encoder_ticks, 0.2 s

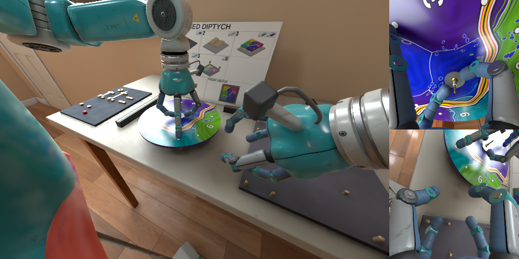R joints 52 21 -68 117 -136 60 -73, 309 103 942, 12 69 -71, 99 -16 1, 56, tips 0 -35 123, 35 0 123, 0 35 123, -35 0 123. L joints 34 63 -44 126 -112 94 18, 341 296 906, -1 0 -100, 73 -68 -1, 22, tips 0 19 111, 91 0 113, 0 -16 111, -90 0 114. Torso joints 503. Base. Head 42 39. Camera 140 57 1108, 58 52 -63, 67 -74 0
2634,2287,1271,3376,502,2736,1217,56,0,-35,123,35,0,123,0,35,123,-35,0,123,2432,2762,1550,3477,779,3123,2250,22,0,19,111,91,0,113,0,-16,111,-90,0,114,503,0,0,2048,2525,2491

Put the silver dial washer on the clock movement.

2634,2287,1271,3376,502,2736,1217,56,0,-36,123,35,0,123,0,35,123,-35,0,123,2428,2761,1547,3473,771,3117,2247,7,0,17,110,90,0,113,0,-13,109,-91,0,113,503,0,0,2048,2524,2491
